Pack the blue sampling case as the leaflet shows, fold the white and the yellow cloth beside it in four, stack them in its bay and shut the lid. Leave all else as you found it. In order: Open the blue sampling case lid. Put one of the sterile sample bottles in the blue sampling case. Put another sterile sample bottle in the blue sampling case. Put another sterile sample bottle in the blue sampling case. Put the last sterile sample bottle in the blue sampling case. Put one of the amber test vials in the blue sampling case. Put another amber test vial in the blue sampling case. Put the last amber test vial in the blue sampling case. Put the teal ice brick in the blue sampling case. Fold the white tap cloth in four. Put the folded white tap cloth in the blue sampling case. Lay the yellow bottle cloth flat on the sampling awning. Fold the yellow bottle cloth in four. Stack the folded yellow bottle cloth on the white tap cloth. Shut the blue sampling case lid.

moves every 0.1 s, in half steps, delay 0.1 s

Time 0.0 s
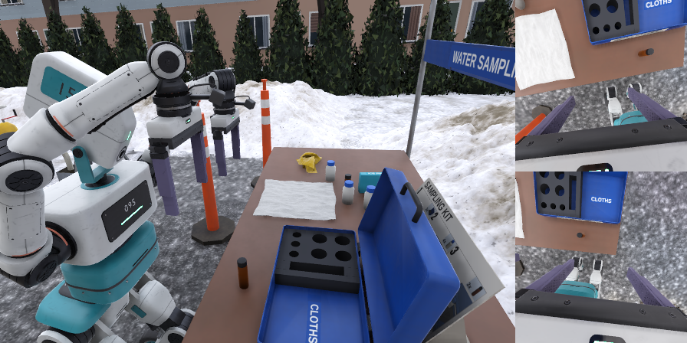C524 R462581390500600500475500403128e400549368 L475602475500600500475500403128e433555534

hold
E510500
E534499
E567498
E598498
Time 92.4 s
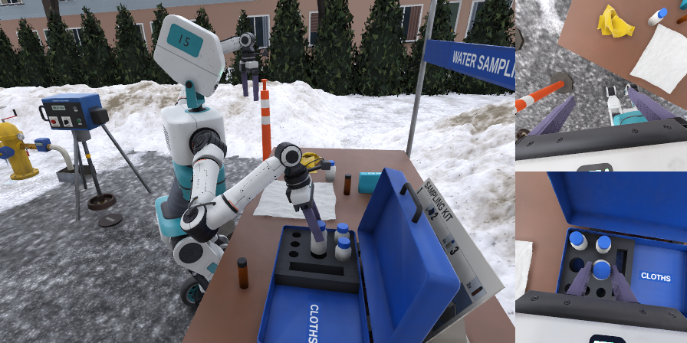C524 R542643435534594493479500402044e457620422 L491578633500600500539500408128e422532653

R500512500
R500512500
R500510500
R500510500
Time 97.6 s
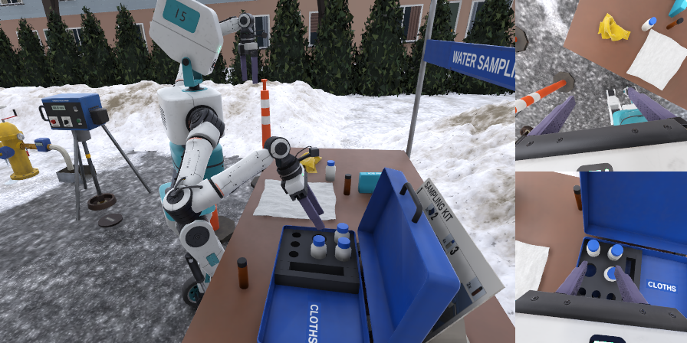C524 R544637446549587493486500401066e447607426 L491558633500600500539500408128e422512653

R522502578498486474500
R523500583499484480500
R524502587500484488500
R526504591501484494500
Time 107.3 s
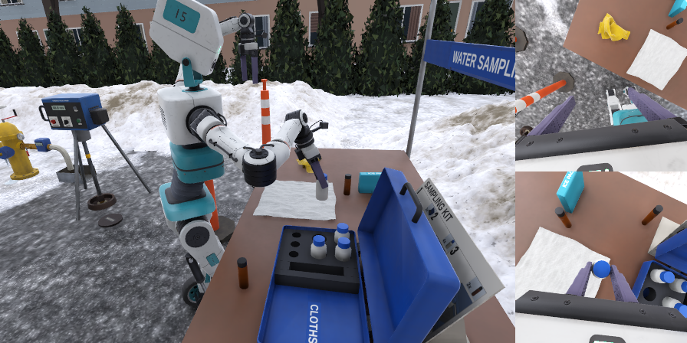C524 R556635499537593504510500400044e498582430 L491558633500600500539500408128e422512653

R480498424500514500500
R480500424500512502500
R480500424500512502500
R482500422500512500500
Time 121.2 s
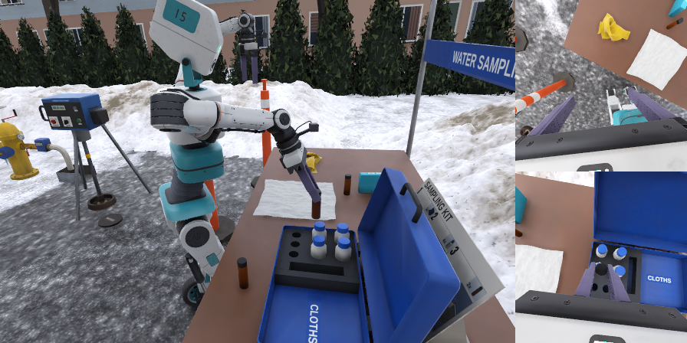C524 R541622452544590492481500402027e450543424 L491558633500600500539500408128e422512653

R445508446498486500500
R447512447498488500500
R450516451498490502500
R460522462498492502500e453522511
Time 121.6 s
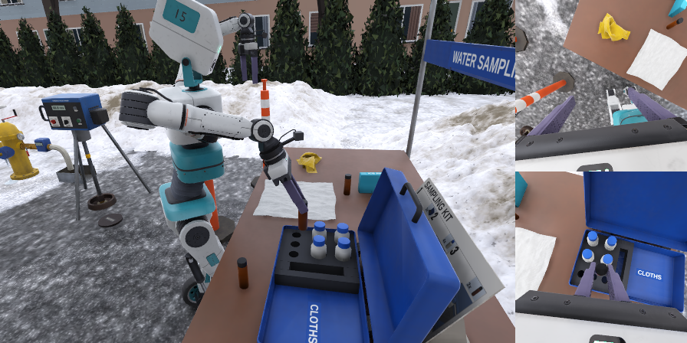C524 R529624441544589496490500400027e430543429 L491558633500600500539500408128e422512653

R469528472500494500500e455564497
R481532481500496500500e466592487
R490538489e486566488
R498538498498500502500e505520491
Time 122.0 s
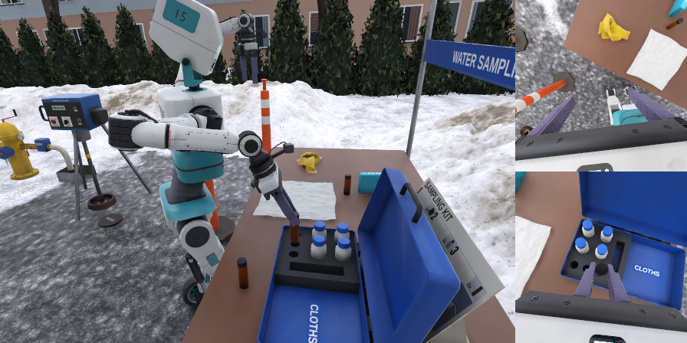C524 R524631435545589498495501400027e420555430 L491558632500600500539500408128e422512653

R500532502e509494495
R500522502e508488497
R500510500e504492499
Re502496500
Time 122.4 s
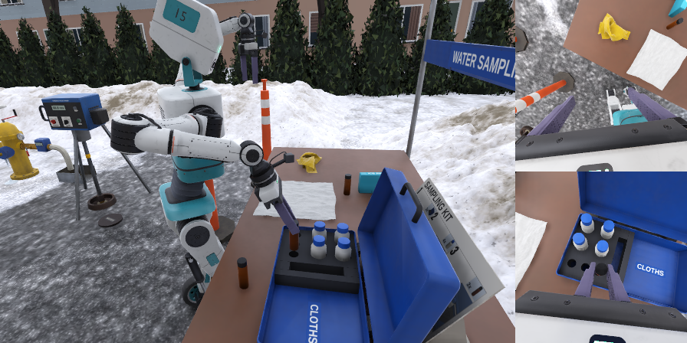C524 R523637435544590497495500400027e422557428 L491558633500600500539500408128e422512653

hold
hold
R500502500
R500506500
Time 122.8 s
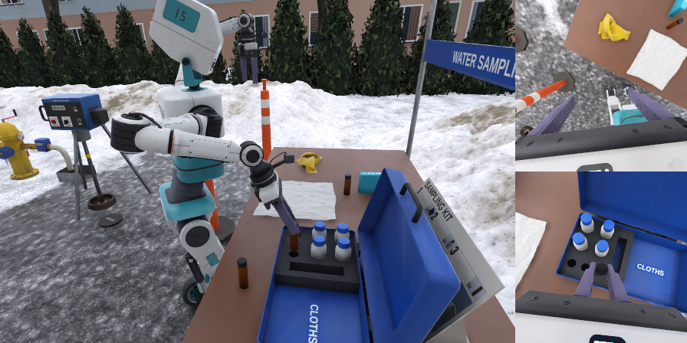C524 R523637435544590497495500400027e422557428 L491558633500600500539500408128e422512653

R498510500
R498510500
R500510500
R500512500
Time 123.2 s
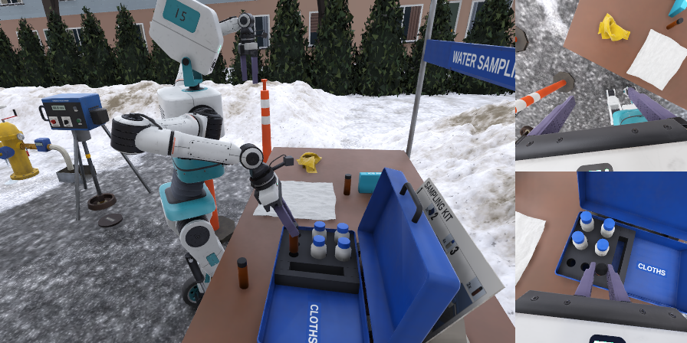C524 R523639435544590498495500400027e422557428 L491558633500600500539500408128e422512653

R500512500
R500510500
R500510500
R500510500
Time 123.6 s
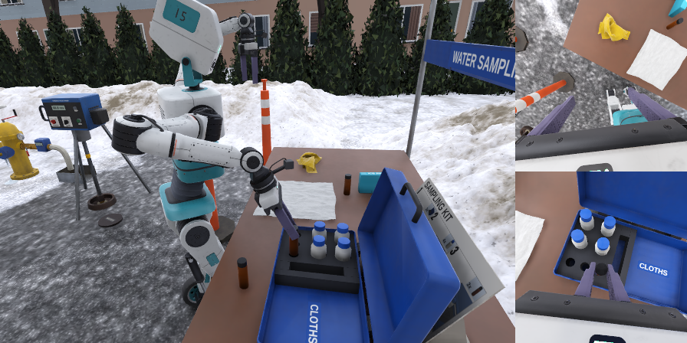C524 R523642435544590498495500400027e423557428 L491558633500600500539500408128e422512653

R500510500
R500512500
R500512500
R500510500
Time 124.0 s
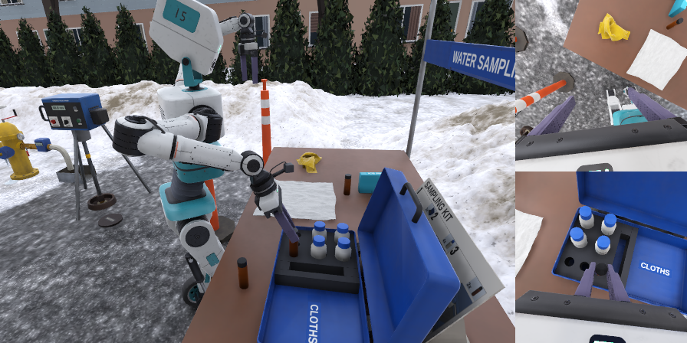C524 R523645435544590498495500400027e424558427 L491558633500600500539500408128e422512653

R500510500
R500512500e510492498
R500512500e510488498
R500510500e510490498
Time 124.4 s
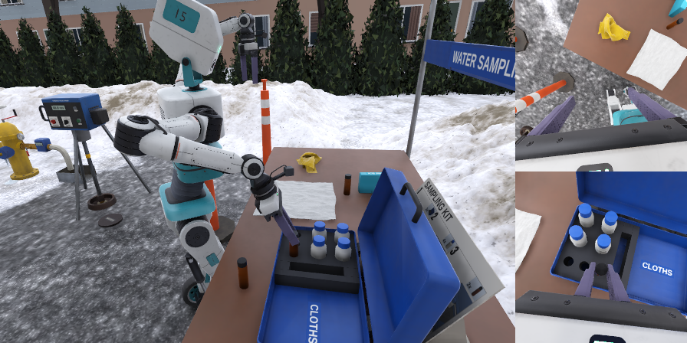C524 R523647435544590498495500400027e425557427 L491558633500600500539500408128e422512653

R500510500e510492498
R498512500e510494498
R500510500e506494497
R500510500e508494497
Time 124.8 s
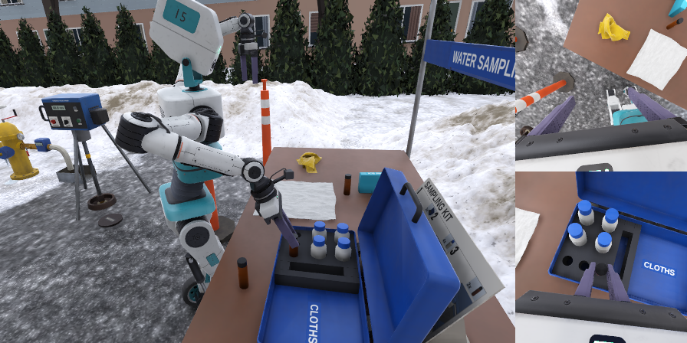C524 R523649435544590498495500400027e427556426 L491558633500600500539500408128e422512653

R500512500e508494497
R500512500e512494498
R500510500e510494498
R500508500e508496499
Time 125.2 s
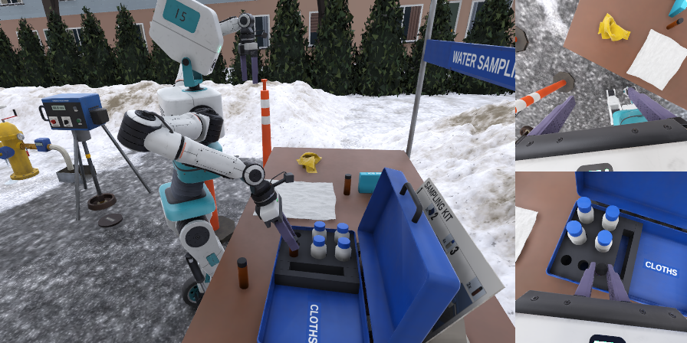C524 R523652435544590497495500400027e429554426 L491558633500600500539500408128e422512653

R500506500
hold
hold
R498502500500500500510
hold
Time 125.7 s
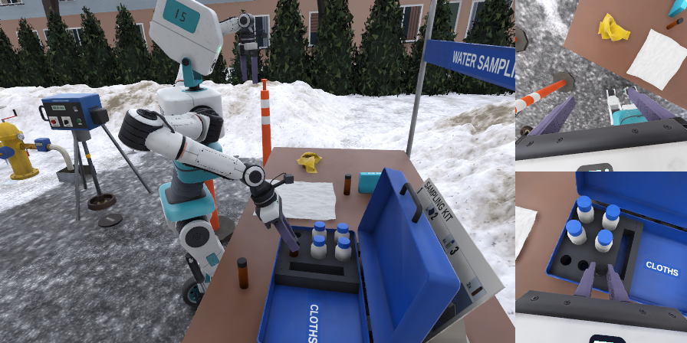C524 R523653435544590497495500400027e430554425 L491558633500600500539500408128e422512653

hold
hold
hold
hold
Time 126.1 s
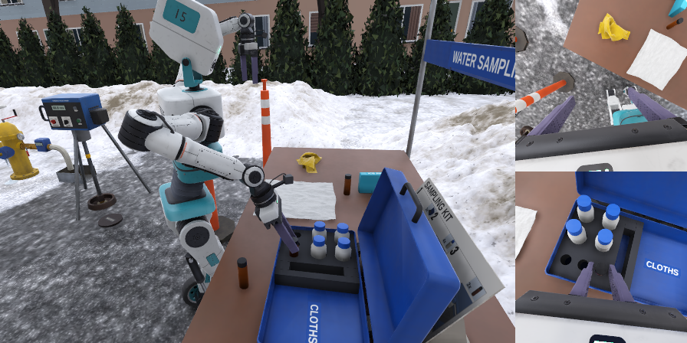C524 R523653435544590497495500400037e430554426 L491558633500600500539500408128e422512653

R500488500e505476503
R498474500e508456511
R496460501e496458517
R499452504500498500500e487470518
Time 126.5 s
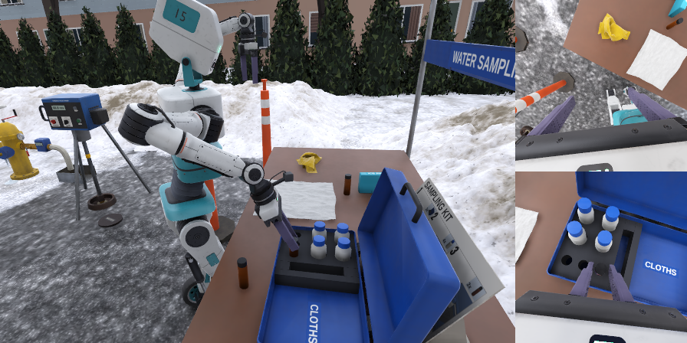C524 R523651435544590497495500400037e430549427 L491558632500600500539500408128e422512653

R506452515500496502500e494480511
R519460530500496502500
R536474549500494502500
R546490566500494502500
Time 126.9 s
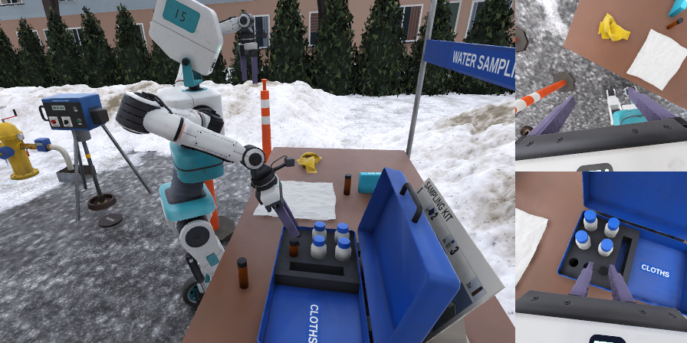C524 R524640439543590498497500400037e430544429 L491558633500600500539500408128e422512653

R552498573500494502500
R554498573
R552498573502496502500
R552498573502496502500e586542479
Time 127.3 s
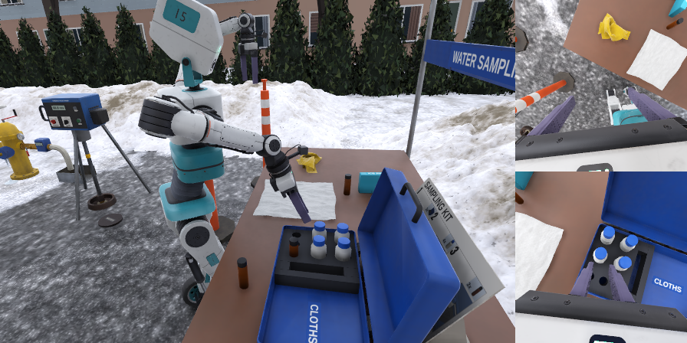C524 R535638454542591500501499400037e446547423 L491558633500600500539500408128e422512653

R552498573500496500500
R552498573500494500500
R550498573500492502500
R550496573501492504500
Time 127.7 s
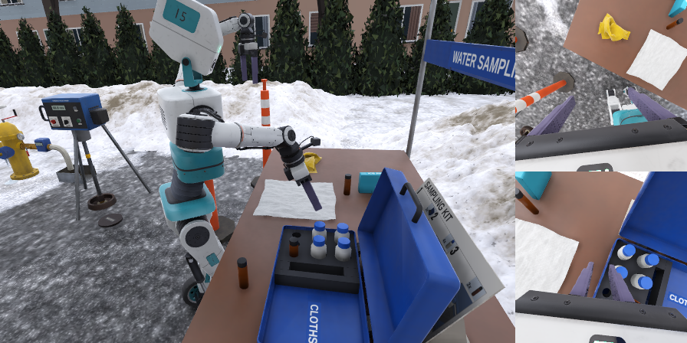C524 R545638468541591501504500400037e466557420 L491558633500600500539500408128e422512653

R550496573499490504500
R548496574499488504500
R548498576499486504500
R548496576499486506500
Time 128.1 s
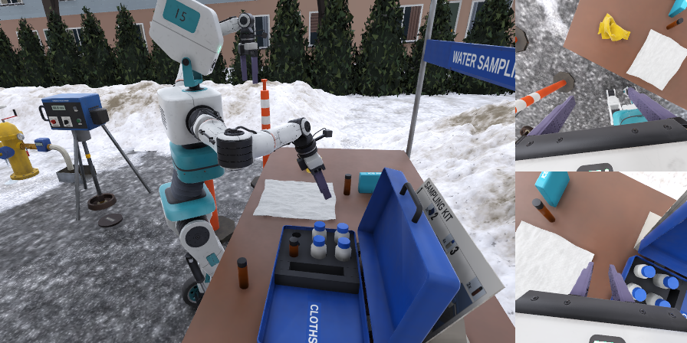C524 R558637487537593504512500401037e488570424 L491558633500600500539500408128e422512653

R546496576501488506500
R546498576501488504500e574542558
R546498574499486504500e571532564
R546496574499486506500e567526571
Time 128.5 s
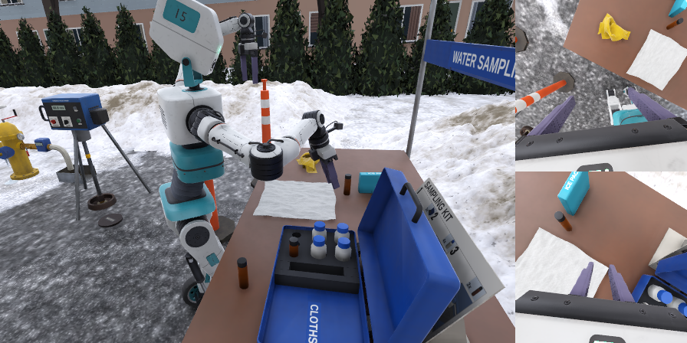C524 R568637504532595507522500402037e506583436 L491558633500600500539500408128e422512653

R546498576499488506500e562514571
R546500576499488504500e556508574
R546504574498490502500e548512576
R546510574498492502500
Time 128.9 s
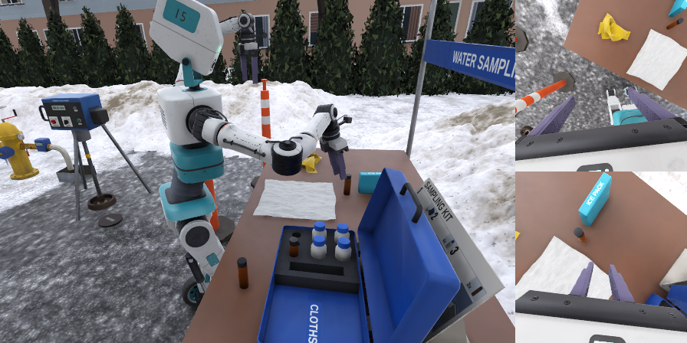C524 R578636520526596509532500405037e521586453 L491558633500600500539500408128e422512653

R543514570500494502500
R538518563500494500500
R532518552500496500500
R527518544500496500500
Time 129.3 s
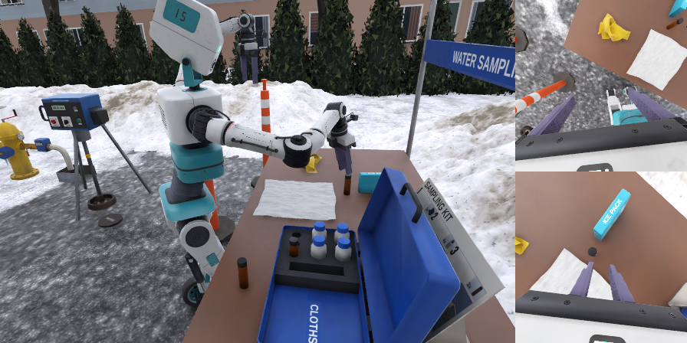C524 R588639536523597509537500407037e529588470 L491558633500600500539500408128e422512653

R522514535
R514510524500498500500
R508504513
hold
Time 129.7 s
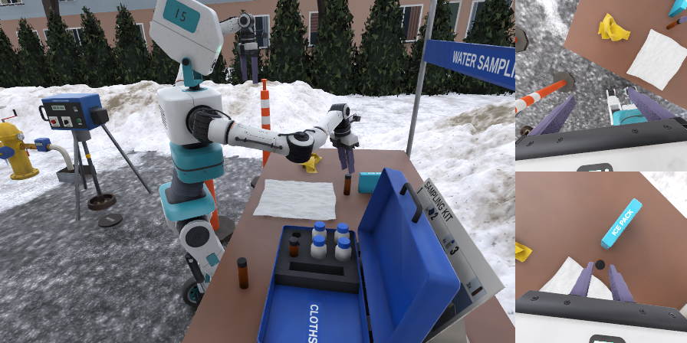C524 R592642544522597509539500408037e531589479 L491558633500600500539500408128e422512653

R500500500
hold
R500502500
R500508500
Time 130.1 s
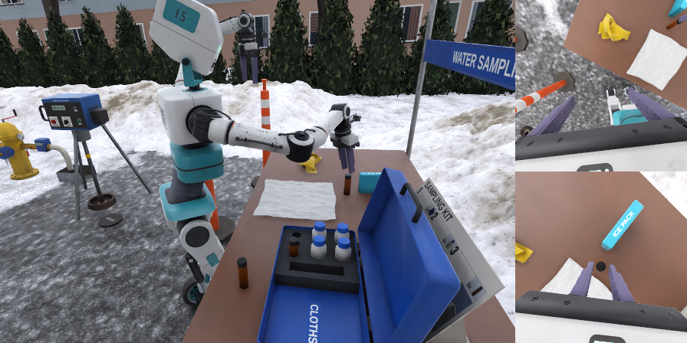C524 R593642544522597510539500408037e532589480 L491558633500600500539500408128e422512653

R500518500
R502524500
R502526500
R502526500
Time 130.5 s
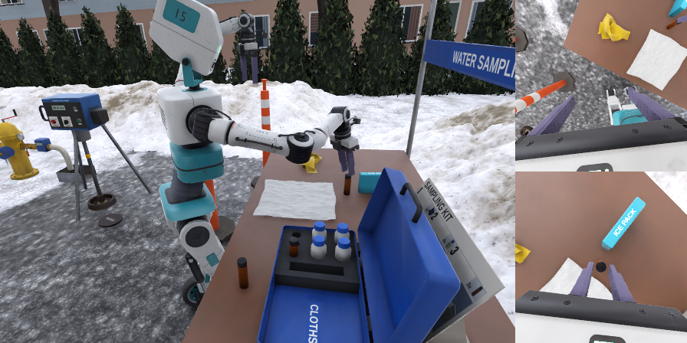C524 R593645544522597510539500408037e531590480 L491558633500600500539500408128e422512653

R502528500
R502526502
R502520500
R500510500
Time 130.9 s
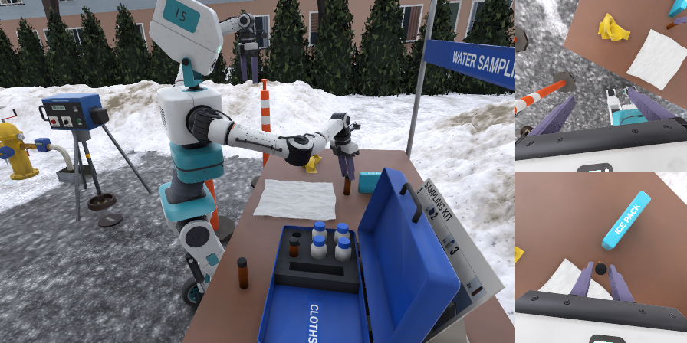C524 R593652544522597510539500408037e531593480 L491558633500600500539500408128e422512653

hold
hold
R500500500500500500496
hold
hold
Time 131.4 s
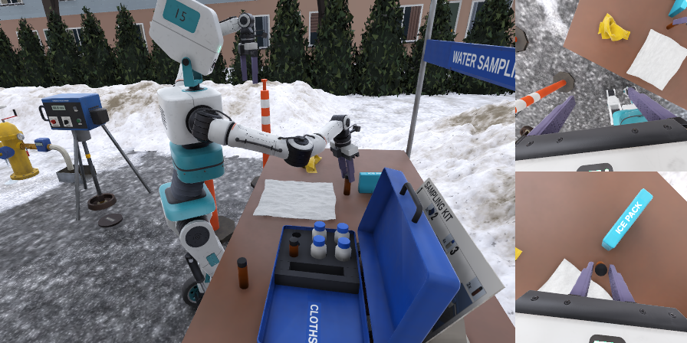C524 R593653544522597510539500408037e531593480 L491558633500600500539500408128e422512653

hold
R500500500500500500496
hold
R500500500500500500496
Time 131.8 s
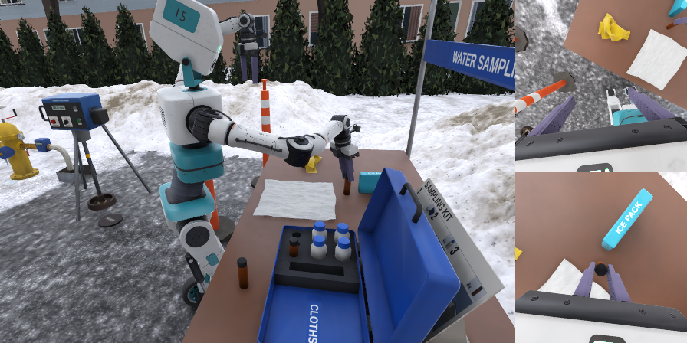C524 R593653544522597510539500408027e531593480 L491558633500600500539500408128e422512653

hold
R500500500500500500496
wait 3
R498490500
R498478498
R495466497
R493458493500502500500
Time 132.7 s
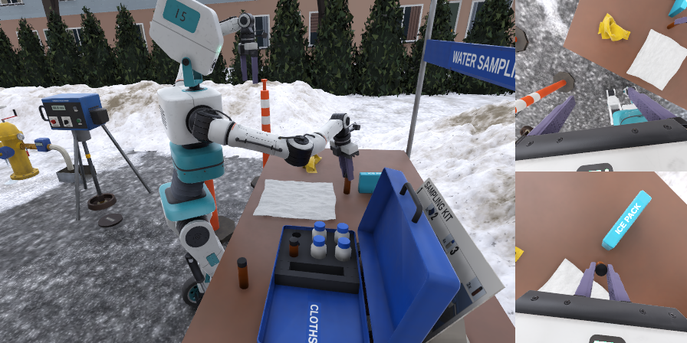C524 R593652544522597510539500408027e531592480 L491558633500600500539500408128e422512653

R485454484500506500500
R474456476500508500500
R466462461500512500500
R458472450500514502500
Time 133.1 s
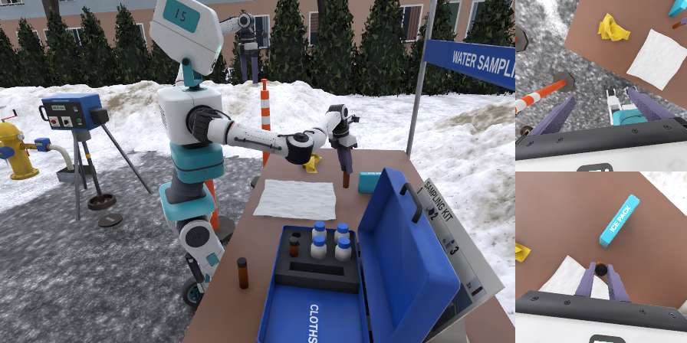C524 R590641541523597509536500407027e530589475 L491558633500600500539500408128e422512653

R455480442500514502500
R454482440498512502500
R452486441498510502500
R452490441500512502500
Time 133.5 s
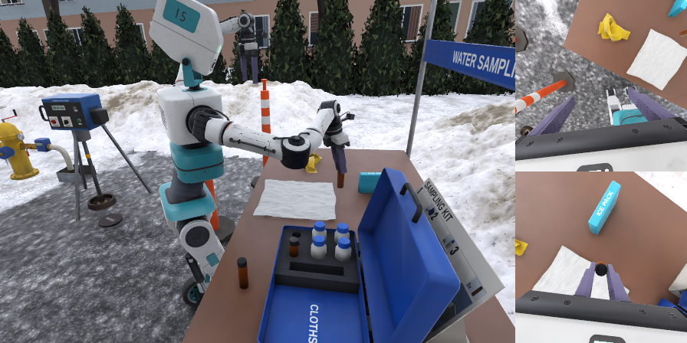C524 R580636529524597507526500403027e526587462 L491558633500600500539500408128e422512653

R454490440500512500500
R454492440500510500500
R452494441500512502500
R452494441500512502500
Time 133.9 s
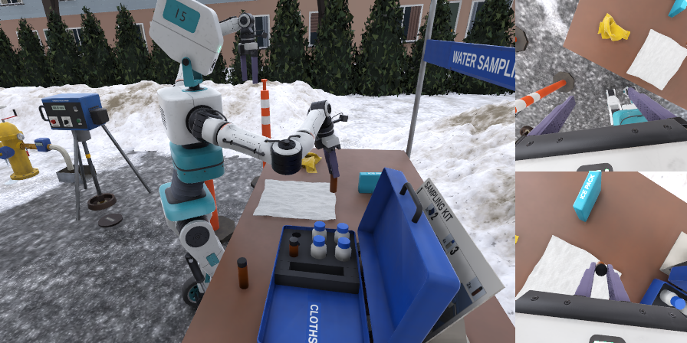C524 R570634515525597505517500402027e518585448 L491558633500600500539500408128e422512653

R452496441498514502500
R450498441498516502500
R448498441500518502500
R449496443500518500500
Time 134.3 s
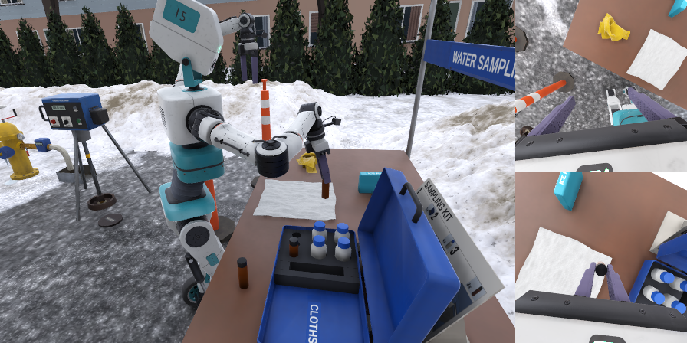C524 R559633502524597502506500400027e507580436 L491558633500600500539500408128e422512653

R449498443500518500500
R449498443500518502500
R449498443500518502500
R450498441498518500500
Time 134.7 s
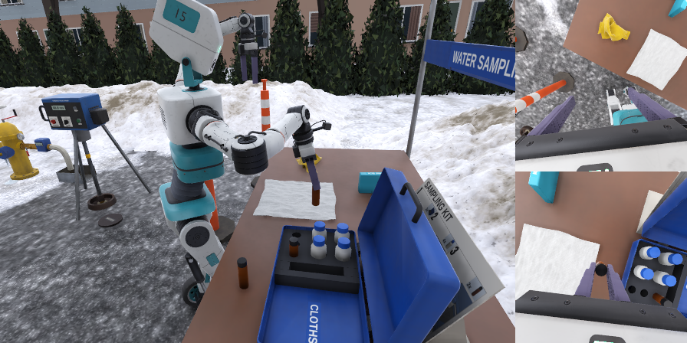C524 R547632489525597499492501400027e492573426 L491558633500600500539500408128e422512653

R452500439498518500500
R456500438500518502500
R460500435500518502500
R465500430500516500500
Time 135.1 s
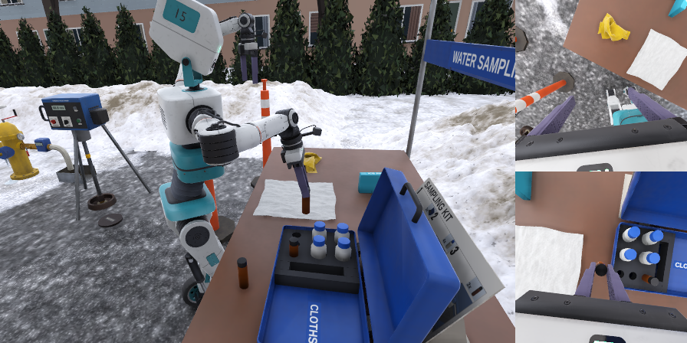C524 R537632476524597495478500402027e474563420 L491558633500600500539500408128e422512653

R467500430500514500500
R469502430500512502500e419478502
R472504436498512502500
R479506441498512500500
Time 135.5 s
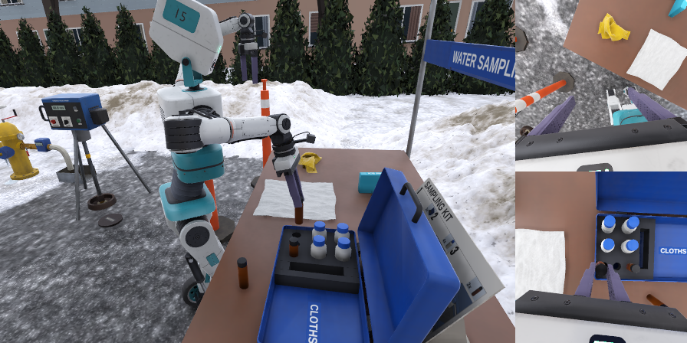C524 R529632461523597493468501405027e455555420 L491558633500600500539500408128e422512653

R484510450500510500500
R488514461500506500500
R492518475
R496520486
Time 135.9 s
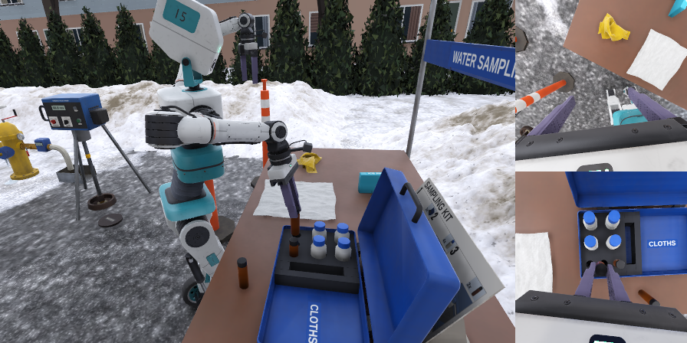C524 R525634449522597491461501408027e445553422 L491558633500600500539500408128e422512653

R497512494
hold
hold
hold
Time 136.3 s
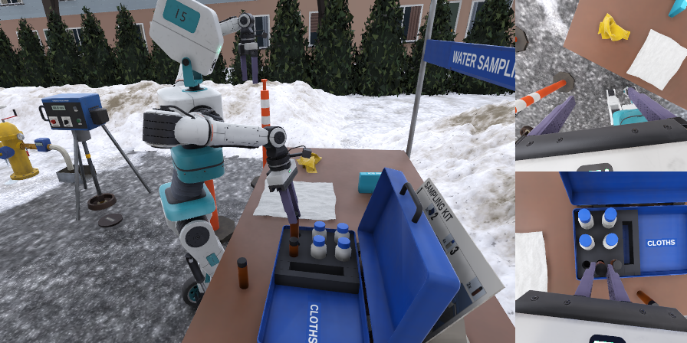C524 R524637448522597491461500408027e444552422 L491558633500600500539500408128e422512653

R502504500
R502508500
R502510500
R502510498
R504510497
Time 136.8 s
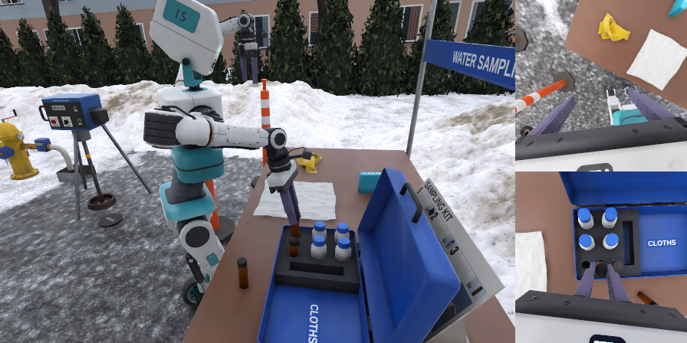C524 R525638447522597491461500408027e445552422 L491558633500600500539500408128e422512653

R504510499
R502510500
R500512498
R498512500
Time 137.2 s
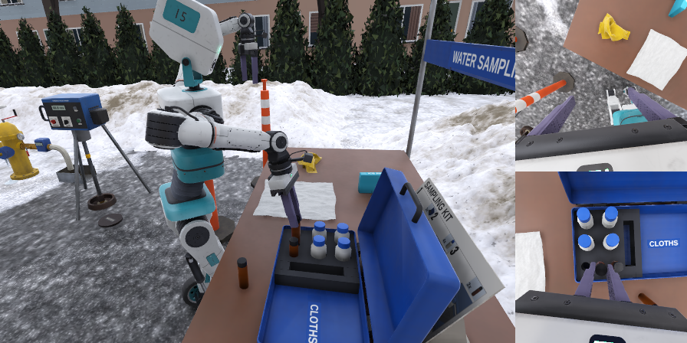C524 R526641447522597491461500408027e446553421 L491558633500600500539500408128e422512653

R500510500
R500510500
R500512500
R500512500
